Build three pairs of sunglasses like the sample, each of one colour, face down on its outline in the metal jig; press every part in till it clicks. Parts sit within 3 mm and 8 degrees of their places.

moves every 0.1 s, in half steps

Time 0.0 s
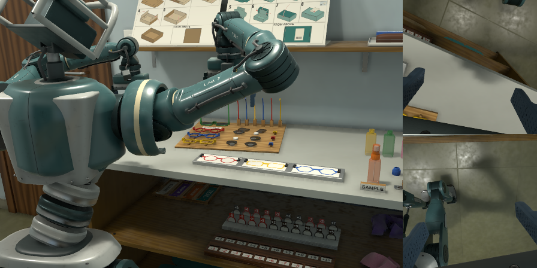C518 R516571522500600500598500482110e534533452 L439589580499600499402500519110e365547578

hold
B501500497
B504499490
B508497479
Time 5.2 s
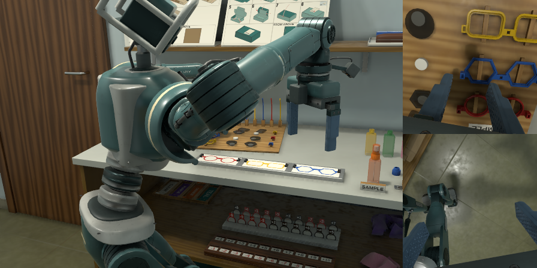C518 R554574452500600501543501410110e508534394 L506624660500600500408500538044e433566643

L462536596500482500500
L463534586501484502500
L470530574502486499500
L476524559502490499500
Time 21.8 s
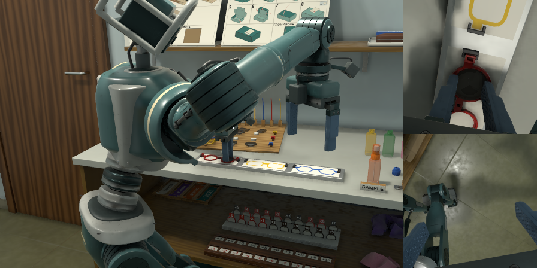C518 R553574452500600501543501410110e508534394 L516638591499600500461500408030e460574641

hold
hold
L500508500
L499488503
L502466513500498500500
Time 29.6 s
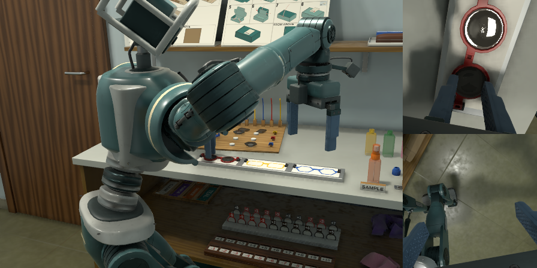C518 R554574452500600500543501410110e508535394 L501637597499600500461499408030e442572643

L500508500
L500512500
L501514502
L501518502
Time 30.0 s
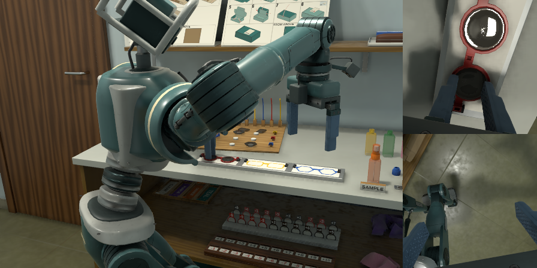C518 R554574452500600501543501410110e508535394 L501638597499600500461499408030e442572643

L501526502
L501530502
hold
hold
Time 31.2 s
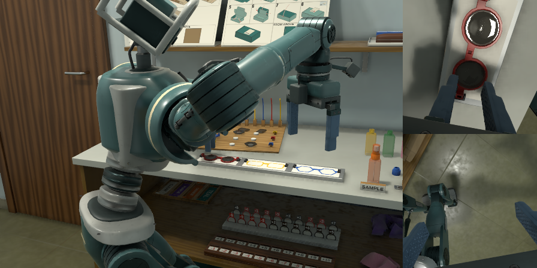C518 R554574452500600500543501410110e508535394 L501631598499600500461500408030e442570644

hold
hold
L520498512
L542498530500498500500
L564498546500496500500e533492499
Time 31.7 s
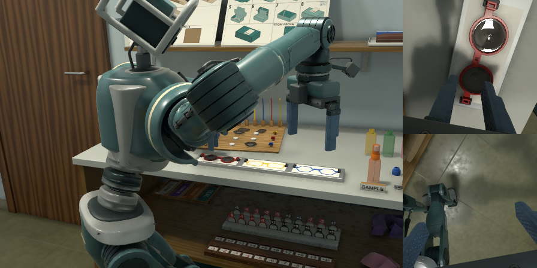C518 R554574452500600500543501410110e508535394 L505631601499600500462499408030e444570643

L579498558500494500500
L589496564500494500500
L589498564500496500500
L590496566499496498500
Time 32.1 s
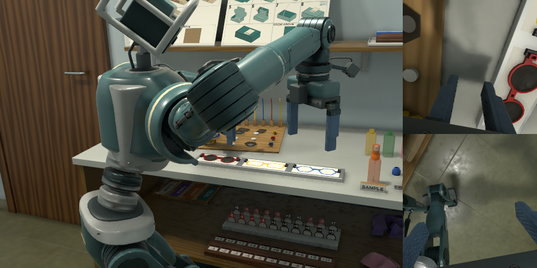C518 R554574452500600500543500410110e508535394 L523630613498600499465499406030e455570642

L590498566501494497500
L589500564502494499500
L589500564502494499500
L590504566
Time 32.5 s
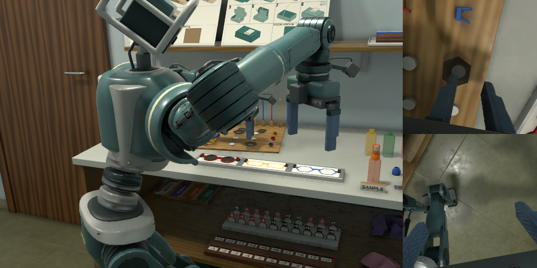C518 R554574452500600500543500410110e508535394 L540630625498600499469499405030e469570638

L589508564501496497500
L582512559499494498500
L572514553
L557514541502496499500
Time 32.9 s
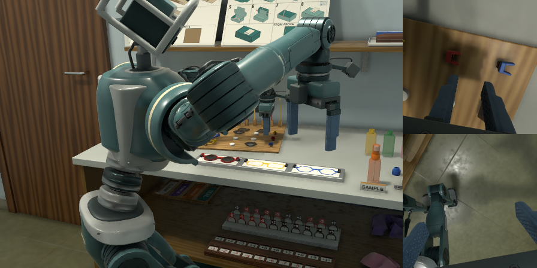C518 R554574452500600500543500410110e508535394 L560632640499600498472498404030e486572628

L539510527
L521506514
L507502505
hold
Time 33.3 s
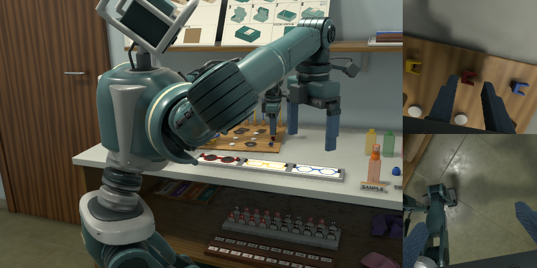C518 R554574452500600500543500410110e508535394 L565634643499600499473498404030e494572622

hold
L501510502502498499500
L501518502504498500500
L500522500
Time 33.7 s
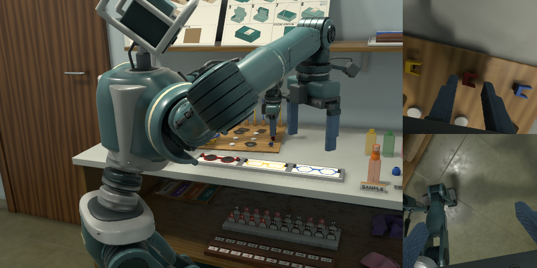C518 R554574452500600500543501410110e508535394 L565635644499600500474500403030e494573622

L502518499
L500516500
L500512500
L501508502
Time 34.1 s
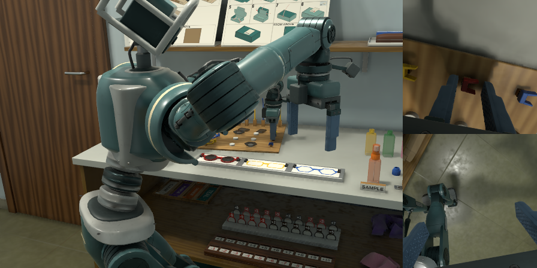C518 R554574452500600500543501410110e508535394 L565639644499600501474501403030e494575621

L501504502
L500502500
hold
L500500500502500499480
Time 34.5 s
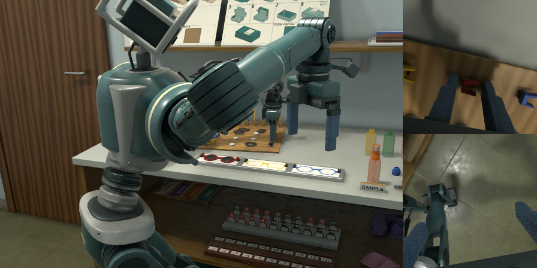C518 R554574452500600500543501410110e508535394 L565639644499600501474501403030e494575621

hold
L498500501500500500500
hold
hold
hold
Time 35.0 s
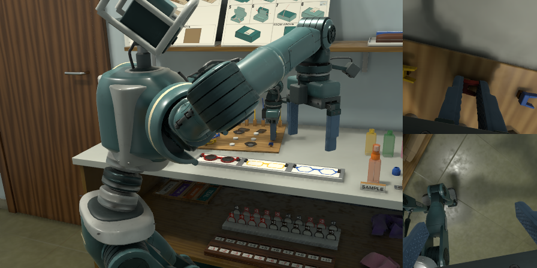C518 R554574452500600500543501410110e508535394 L565639644500600501474501403018e494575621

L500480500
L496462497
L480458483500502500500
L459468465
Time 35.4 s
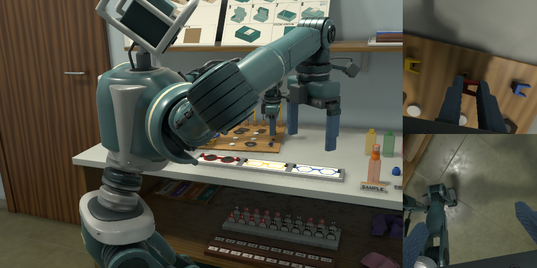C518 R554574452500600500543501410110e508535394 L564633642500600501474501404018e491572625

L440482448498504501500e427482555
L426494435498506501500e423486551
L421498428498506501500e421498543
L422498430498506501500e433502532
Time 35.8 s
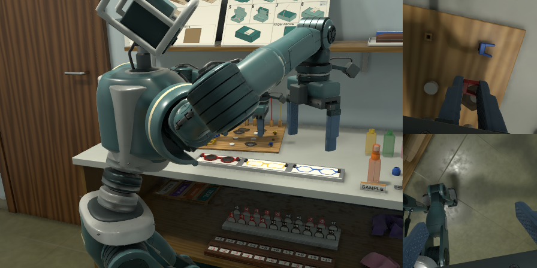C518 R554574452500600501543501410110e508535394 L551631632500600502471502404018e474570636

L422500430498506501500e437500526
L422500430498506501500e443500520
L422500430496504502500e452496516
L422504432497504504500e459498512
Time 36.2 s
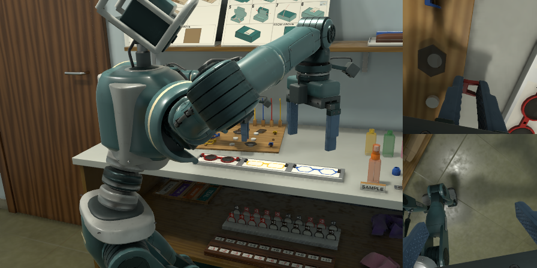C518 R554574452500600500543501410110e508534394 L534630617500600501467501406018e462569641

L422510430499506503500
L424510431498506501500
L430514437498506501500
L441514447498504501500
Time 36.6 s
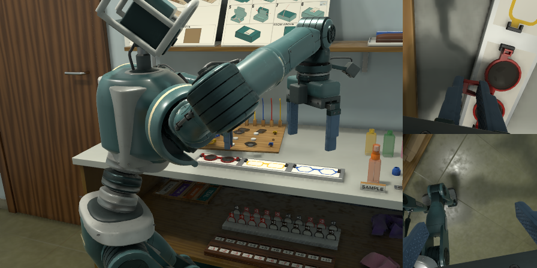C518 R554574452500600500543501410110e508535394 L516632601499600500463500407018e454570642

L457512459
L469510471498502501500
L484506486
hold
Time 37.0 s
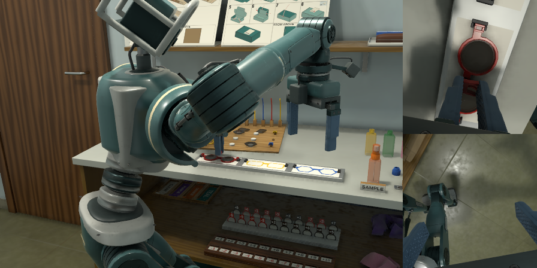C518 R554574452500600500543501410110e508535394 L509634595499600499461499408018e451572643

hold
hold
L502506499
L502510499501502502500
L500512500
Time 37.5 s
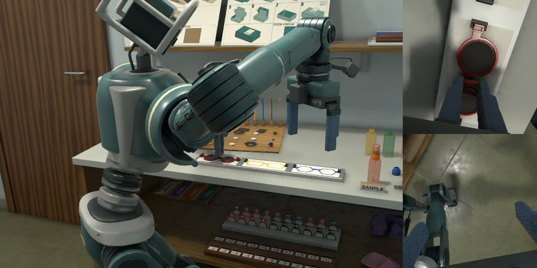C518 R554574452500600500543501410110e508535394 L509635595498600500461499408018e452572643

L500510500
L500510500
L500510500
L500516500
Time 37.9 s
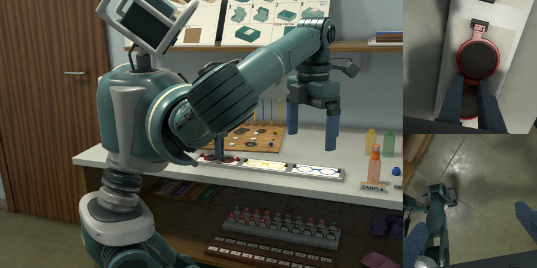C518 R554574452500600500543501410110e508535394 L509638595498600500461499408018e452573642

L500522500
L500522500
hold
L500510500
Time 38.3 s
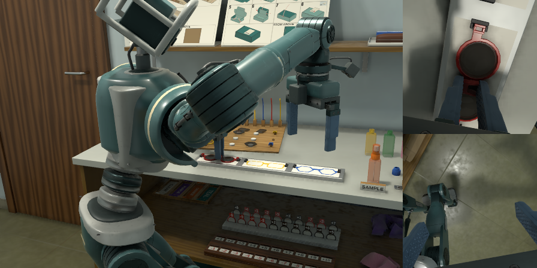C518 R553574452500600501543501410110e508535394 L509638595499600500461500408018e452573642

L500502500
L500500500500500500500
hold
hold
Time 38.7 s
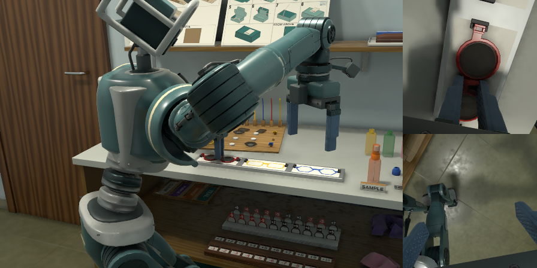C518 R554574452500600500543501410110e508535394 L509638595498600500461499408018e452573642

hold
L500500500500500500510
L500500500500500500509
hold
hold
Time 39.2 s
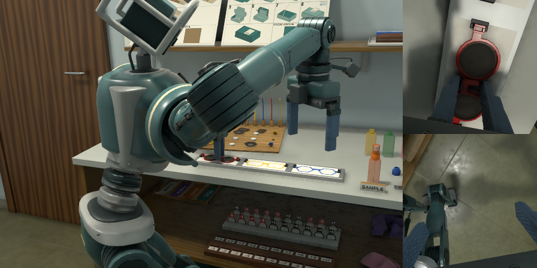C518 R554574452500600500543501410110e508535394 L509638595498600500461499408027e452573642

L500488500
L500468500
L497456508500506500500
L492460520500516500500
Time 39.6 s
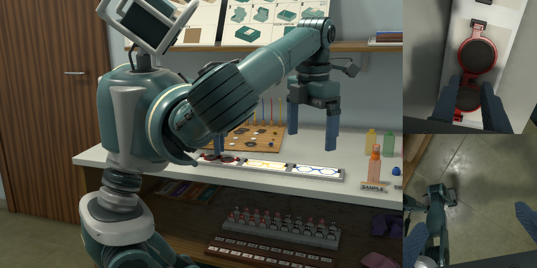C518 R554574452500600500543501410110e508535394 L509632595499600500459499409027e451571643

L487474531500526500500e468482503
L484490540500534500500e459488503
L483498545500538500511e456492502
L481502546500538500500e454496501
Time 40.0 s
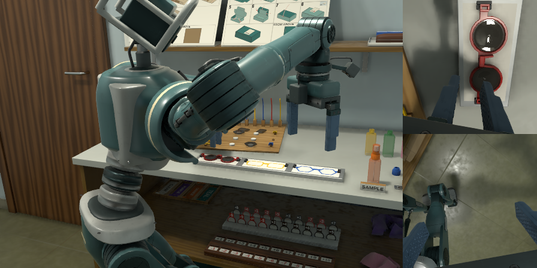C518 R554574452500600500543501410110e508534394 L505629603499600500439499421027e443568644

L481498546500538500500
L479498547500540500500
L481500546500540500500
L481500546501538502500
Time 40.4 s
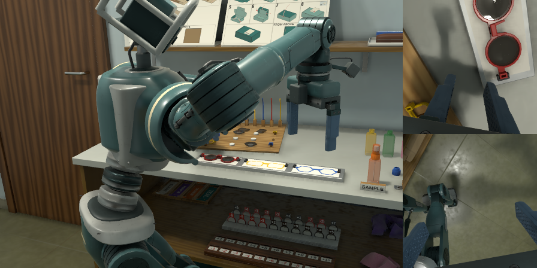C518 R554574452500600501543501410110e508535394 L501629613499600500419499442038e433568643

L481500546501538502500
L482500548500540500500
L481500546500540500500
L481502546500538500500
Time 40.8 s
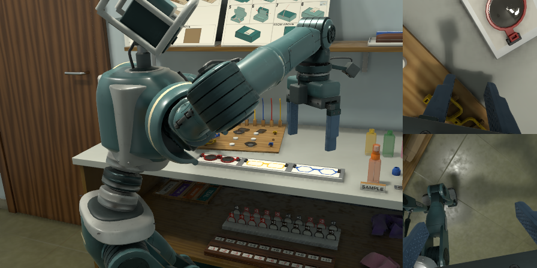C518 R554574452500600500543501410110e508535394 L498629622499600500407499464038e426567642

L481504546500538500500
L481506546500540500500
L481508546500540500500
L481510546500540500500
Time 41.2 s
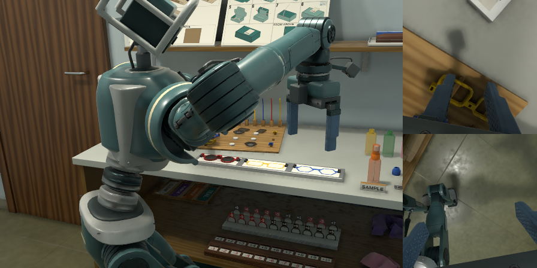C518 R554574452500600500543501410110e508535394 L494630632499600499400499492038e419567641

L481512546500538500500
L482512540500534500500
L484512535500528500500
L489508523500522500500
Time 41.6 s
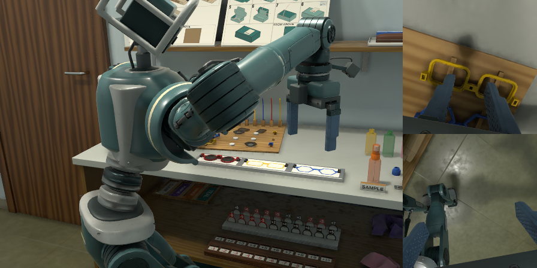C518 R554574452500600500543501410110e508535394 L490632642499600499402499520038e416567640

L494506514500514500500
hold
hold
hold
L500508500
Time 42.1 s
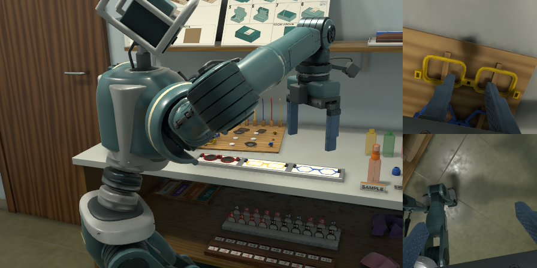C518 R554574452500600500543501410110e508535394 L489633644499600499404499526038e415567639

L499516498
L499520498
L500520500
L501516502
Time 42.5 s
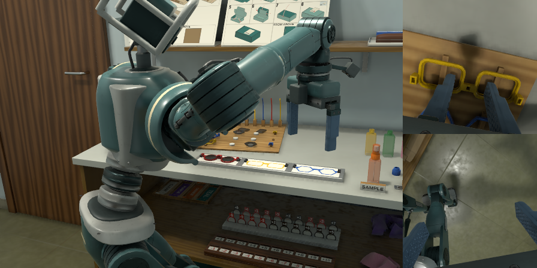C518 R554574452500600500543501410110e508535394 L489637644499600499404499526038e416568640

L500512500
hold
L500504500
L500502500500500500480
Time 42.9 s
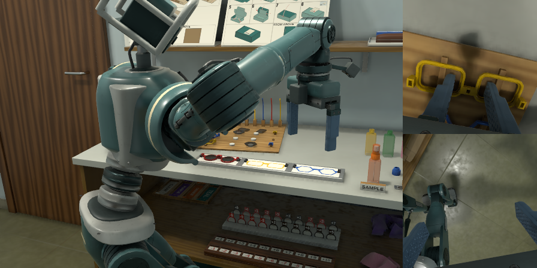C518 R554574452500600500543501410110e508535394 L489639644499600499404499526038e416568640

hold
hold
hold
hold
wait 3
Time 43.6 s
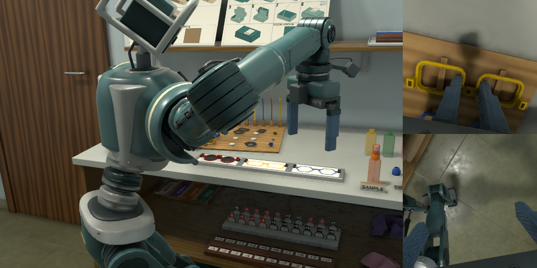C518 R554574452500600500543501410110e508535394 L489639644499600499404499526022e416568640

L502480499
L504460495
L519460477
L539470458500502500500
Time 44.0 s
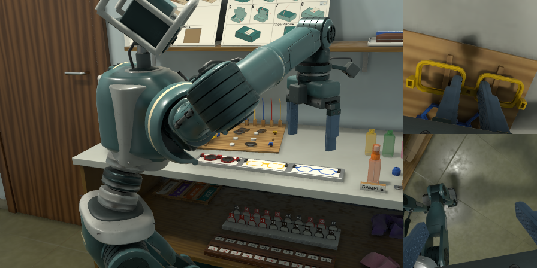C518 R554574452500600500543501410110e508535394 L490633642499600499404500526022e416567640

L558484439500504500500e558500517
L567494425500506500500e574500518
L572500421500506500500e586504514
L572500421500506500500e589504511
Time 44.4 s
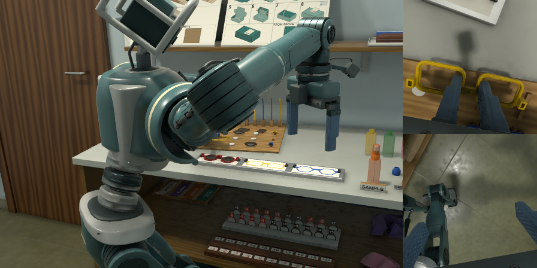C518 R554574452500600500543501410110e508535394 L504631627499600500405499530022e432568643

L571500423
L572500421500504500500
L573500420499506498500
L572500421499506498500
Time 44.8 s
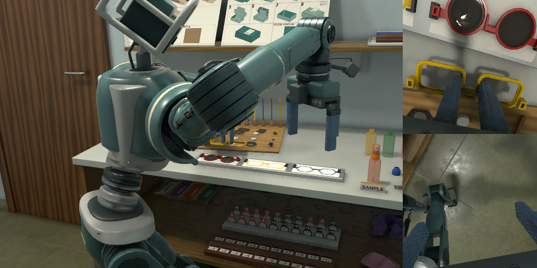C518 R554574452500600500543500410110e508535394 L517631612498600500406499533022e453569643

L571504423500504500500
L571506423500504500500e599500470
L572508421499504498500e594502463
L569510424499504498500
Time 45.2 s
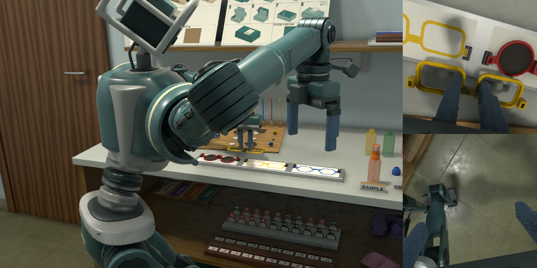C518 R554574452500600500543500410110e508535394 L534632593499600500407499536022e474570636

L565514429500506500500
L558514437
L542512451499502498500
L528508468499502498500
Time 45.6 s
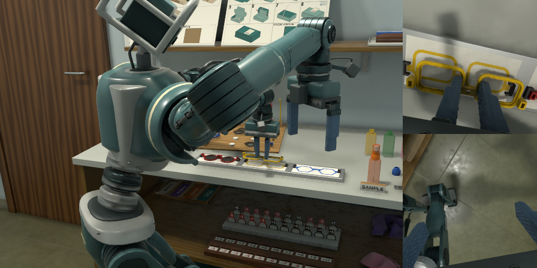C518 R554574452500600500543500410110e508535394 L546635579498600500408499539022e489572626

L514504484
hold
hold
hold
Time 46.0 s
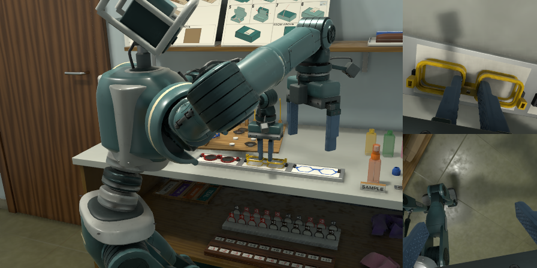C518 R554574452500600500543500410110e508535394 L548635577499600500408499540022e491573625

hold
L501502502
L500506504502498499500
L500510504
L499510503
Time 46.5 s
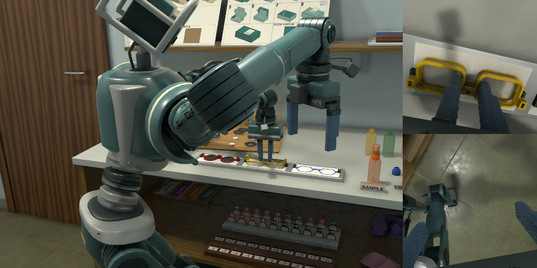C518 R554574452500600500543501410110e508535394 L548637578499600500408499539022e490573625

L500512500
L500512500
L500510500
L500508500
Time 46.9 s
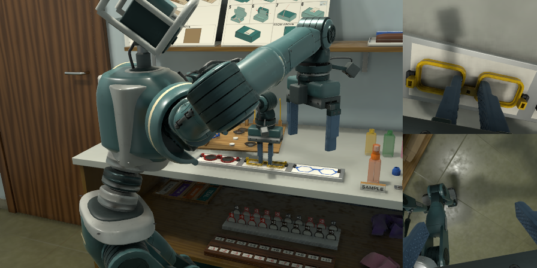C518 R554574452500600500543501410110e508535394 L548639578499600500408499539022e490574625

hold
hold
L500502500500500500510
L500502500500500500509
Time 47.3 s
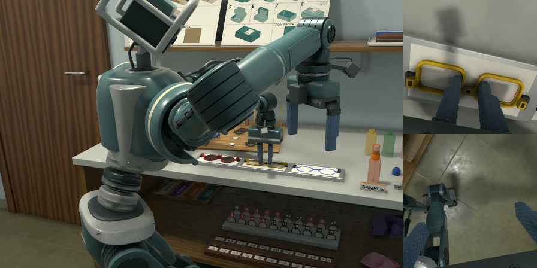C518 R554574452500600500543501410110e508535394 L548639578499600500408499539025e490575625

hold
hold
L500496500
L500480500
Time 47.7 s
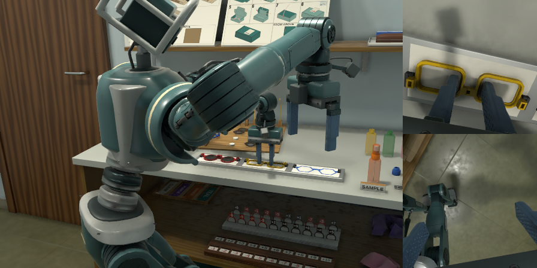C518 R554574452500600500543501410110e508535394 L548639578499600500408499539031e490575625

L500464500
L500460500
L500466500
L500480500
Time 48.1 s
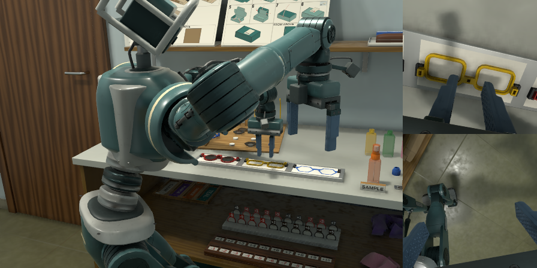C518 R554574452500600500543501410110e508535394 L548631578499600500408499539031e490571625

L500492500
hold
hold
hold
Le504476498
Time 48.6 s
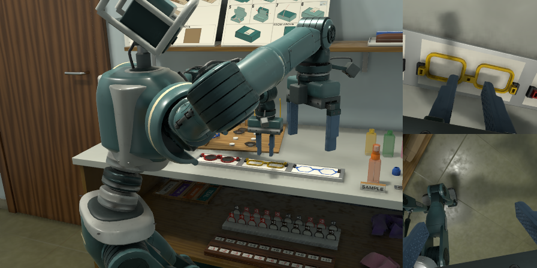C518 R554574452500600500543501410110e508535394 L548631578499600500408499539031e490571625

Re497496499 Le505450497
Le506442495
Le506440490
Le505440488
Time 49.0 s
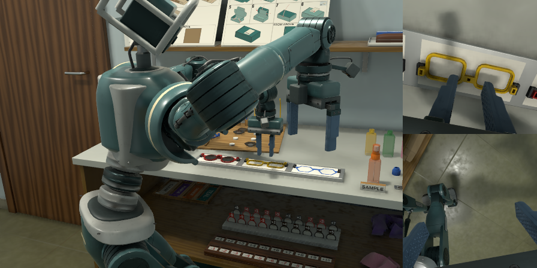C518 R554574452500600500543501410110e508534394 L548631578499600501408499539031e492559624

Le504444487
Le506456486
hold
hold
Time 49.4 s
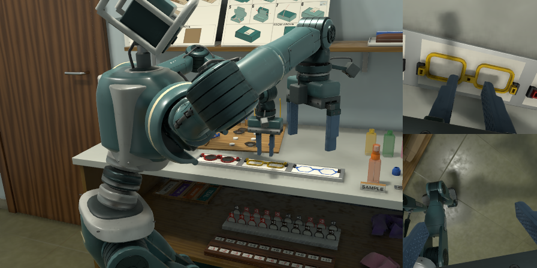C518 R554574452500600500543501410110e508534394 L548631578499600501408499539031e492550622

hold
B503497495
B511490482
B520481467
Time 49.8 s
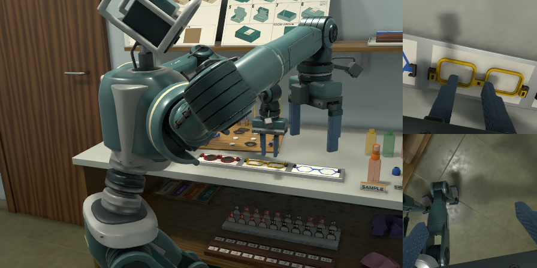C518 R555574448500600500540500408110e508534393 L554631574500600500409500542031e497551620

B526475457
B526475456
B521480465
B512489480
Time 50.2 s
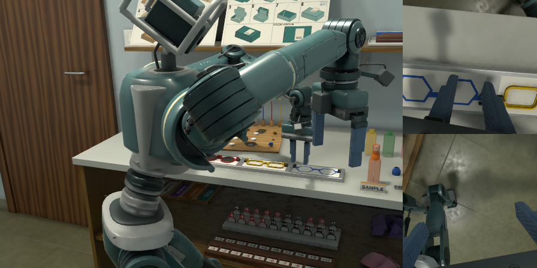C518 R561574431500600501529501404110e507534382 L574631557499600501415499552031e524551610

L498500501
hold
hold
hold
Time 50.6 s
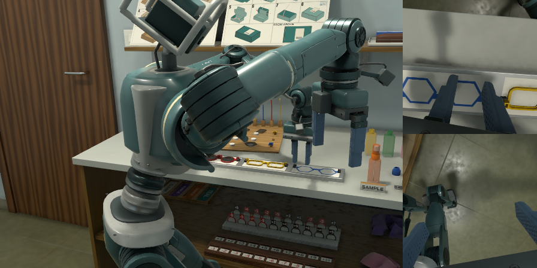C518 R561574432500600501529501404110e507534382 L574631557499600501415499552031e526551609

hold
hold
L495500525500500500516
L492500554
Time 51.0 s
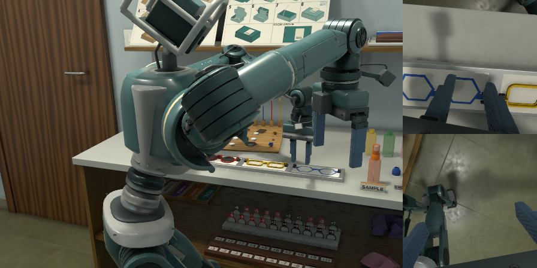C518 R561574431500600501529501404110e506534382 L574631559499600501415499552036e525551610

L486500583502500499500
L484500600
L482498610
L481498613502500499500e434502552
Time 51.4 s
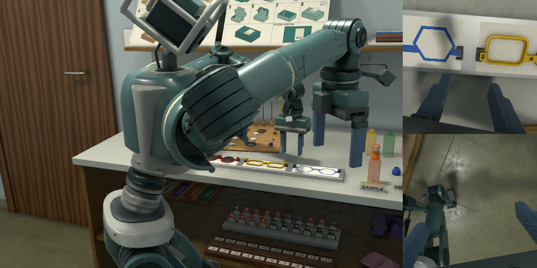C518 R561574431500600501529501404110e507534382 L570631582500600501415499552047e514552621

L483500612e439500543
L481500613e440502537
L482500610502500499500
L482500610
